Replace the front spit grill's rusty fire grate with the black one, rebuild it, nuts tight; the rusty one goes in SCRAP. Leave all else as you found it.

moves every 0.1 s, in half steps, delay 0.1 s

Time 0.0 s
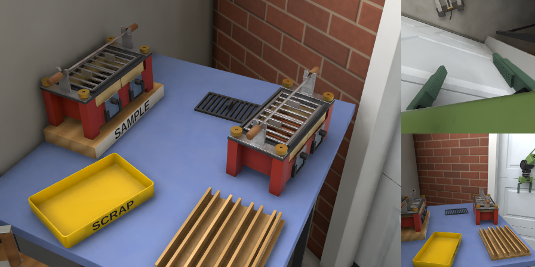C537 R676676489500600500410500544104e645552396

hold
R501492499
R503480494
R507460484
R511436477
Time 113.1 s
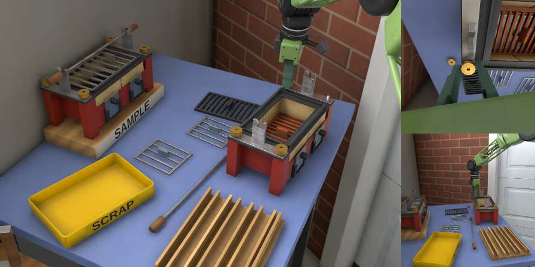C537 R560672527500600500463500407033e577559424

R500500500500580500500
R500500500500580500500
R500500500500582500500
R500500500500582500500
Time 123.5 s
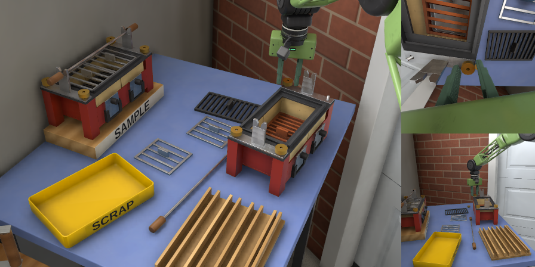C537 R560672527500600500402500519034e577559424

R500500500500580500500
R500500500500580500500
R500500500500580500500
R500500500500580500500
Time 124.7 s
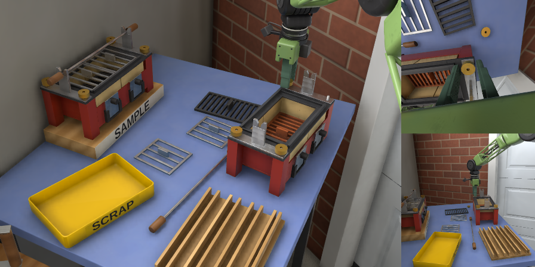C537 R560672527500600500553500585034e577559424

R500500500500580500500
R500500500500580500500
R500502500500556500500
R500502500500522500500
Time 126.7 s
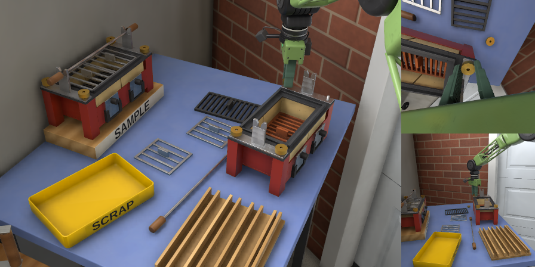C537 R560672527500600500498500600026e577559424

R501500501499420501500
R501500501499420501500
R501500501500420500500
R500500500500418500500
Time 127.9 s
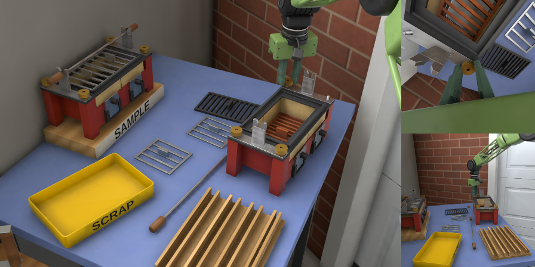C537 R560672527500600500405500470026e577559424

R501500501500418500500
R500500500500418500500
R500500500500420500500
R500500500500420500500
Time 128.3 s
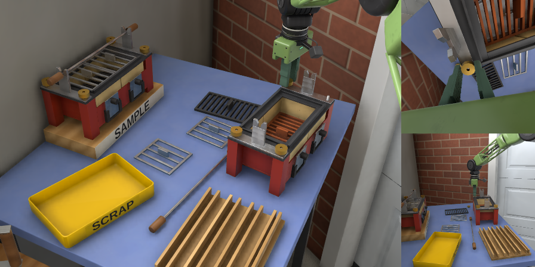C537 R560672527500600500440500420026e577559424

R500500500500420500500
R500500500500420500500
R500500500500420500500
R500500500500420500500
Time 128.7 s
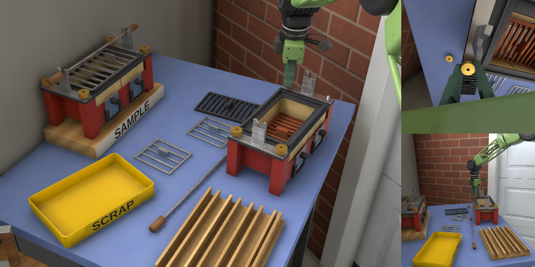C537 R560672527500600500490500401026e577559424

R500500500500418500500
R500500500500418500500
R500500500500420500500
R500500500500420500500
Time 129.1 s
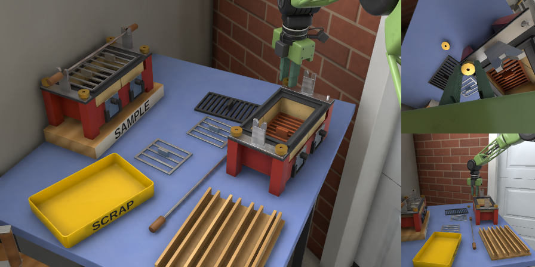C537 R560672527500600500556500417026e577559423

R500500500500420500500
R500500500499420499500
R500500500499420499500
R500500500500422500500
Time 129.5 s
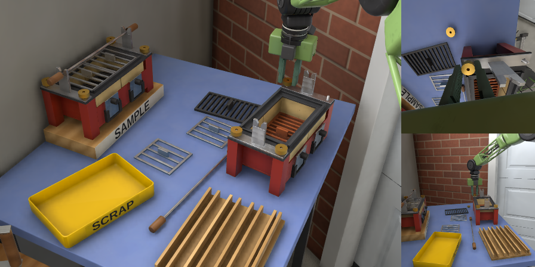C537 R560672527500600500591500458026e577559424

R500500500500450500500
R500500500500482500500
hold
hold
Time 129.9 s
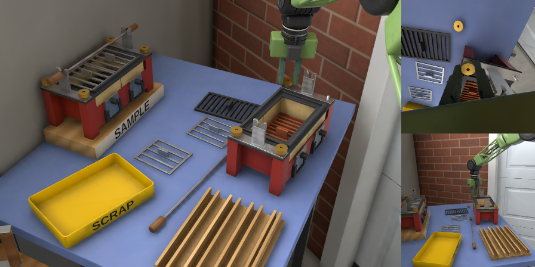C537 R560672527500600500600500494026e577559424

R500500500500500500510
R500500500500500500507
hold
hold
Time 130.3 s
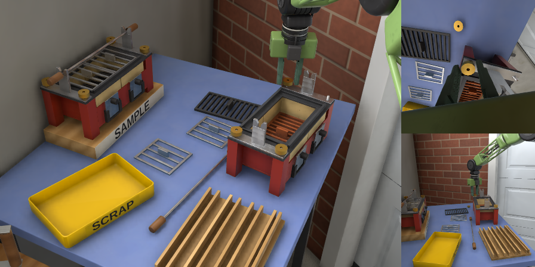C537 R560672527500600500600500495033e577559424

R500500500500504500500
R500500500500532500500
R500500500500564500500
R500500500500578500500
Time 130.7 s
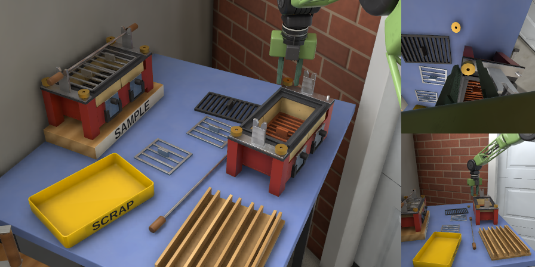C537 R560672527500600500597500477033e577559424

R500500500500580500500
R500500500500580500500
R500500500500580500500
R500500500500580500500
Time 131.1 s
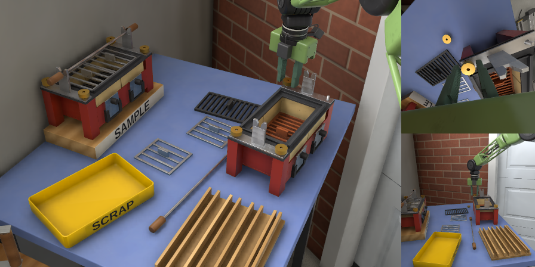C537 R560672527500600500567500425033e577559424

R500500500500580500500
R500500500500580500500
R500500500500580500500
R500500500500582500500
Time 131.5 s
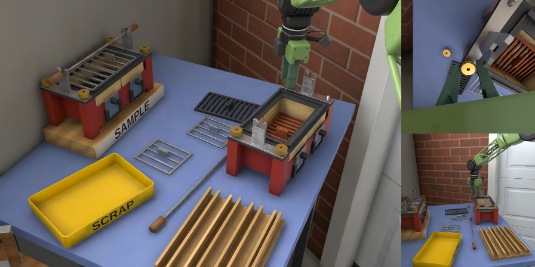C537 R560672527500600500511500401033e577559424

R500500500500582500500
R500500500500580500500
R500500500500580500500
R500500500500580500500
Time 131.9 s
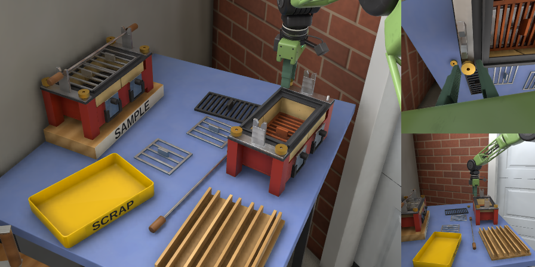C537 R560672527500600500451500413033e577559424

R500500500500580500500
R500500500500580500500
R500500500500580500500
R500500500500580500500
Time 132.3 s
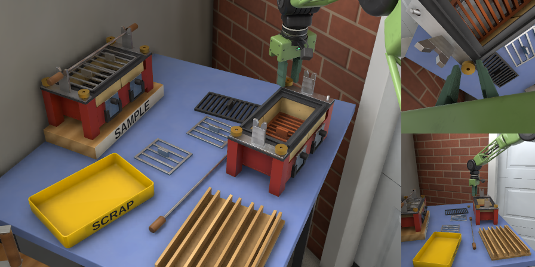C537 R560672527500600500410500457033e577559424

R500500500500580500500
R500500500500580500500
R500500500500582500500
R500500500500582500500
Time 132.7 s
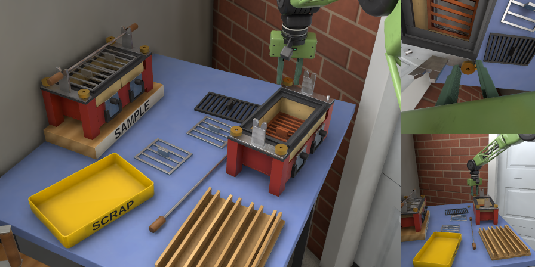C537 R560672527500600500401500517033e577559424

R501500499500580500500
R501500499500580500500
R500500500500580500500
R499500501500580500500
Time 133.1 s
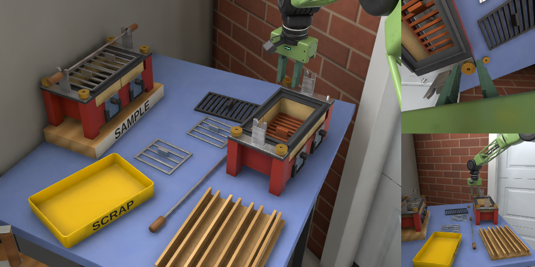C537 R560672527500600500430500571033e577559424

R500500500500580500500
R500500500500580500500
R500500500500580500500
R500500500501580499500
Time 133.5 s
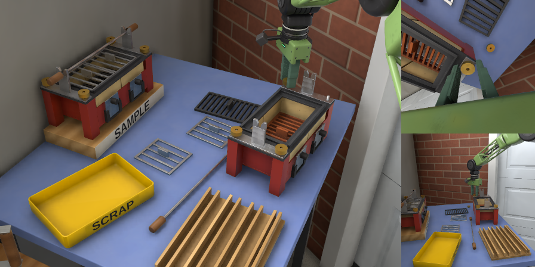C537 R560672527500600500484500599033e577559424

R500500500501582499500
R499500499500582500500
R500500500500580500500
R500500500500580500500
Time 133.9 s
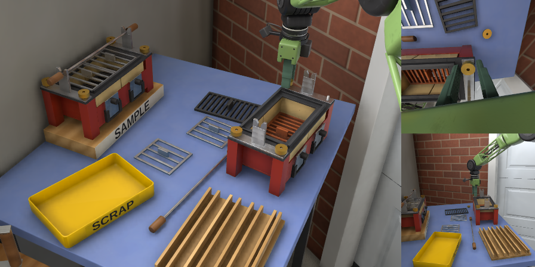C537 R560672527500600500538500593033e577559424

R500500500500580500500
R500500500500580500500
R500500500500572500500
R500500500500542500500
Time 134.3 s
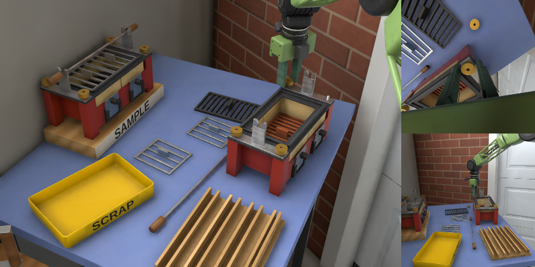C537 R560672527500600500588500548033e577559424

R500500500500514500500
hold
R500500500500500500467
hold
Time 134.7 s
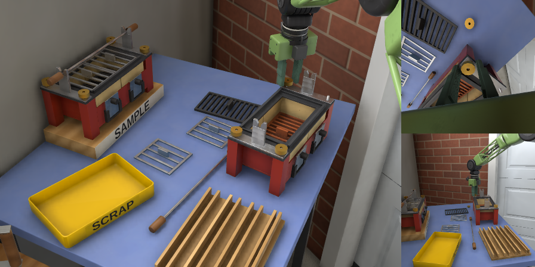C537 R560672527500600500593500537033e577559424

hold
hold
hold
hold
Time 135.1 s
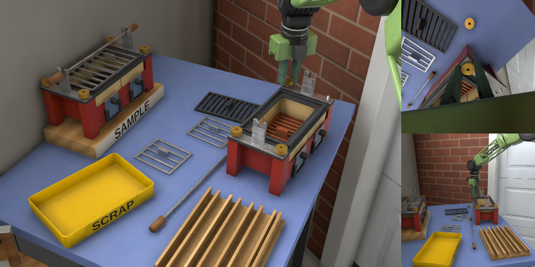C537 R560672527500600500593500537025e577559424

R500500500500492500500
R500500500500462500500
R500500500500432500500
R500500500500422500500
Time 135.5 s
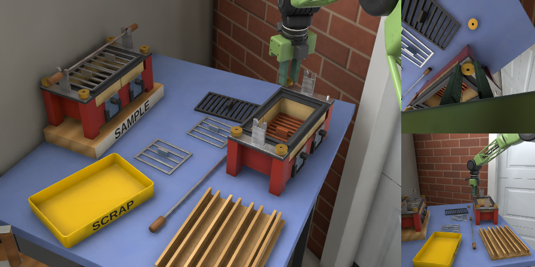C537 R560672527500600500588500548024e577559424

R500500500500420500500
R500500500500420500500
R500500500500420500500
R500500500500418500500
